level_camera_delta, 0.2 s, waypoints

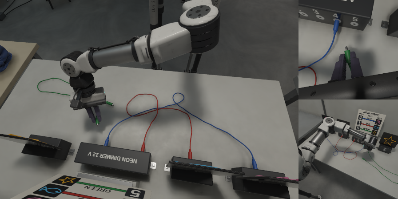R -234 545 204, 3 89 -46, -96 -9 -25, 11. Base. Camera 626, -5 89 46, 100 5 0

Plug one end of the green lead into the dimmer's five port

R499514478501530494489 B500500500
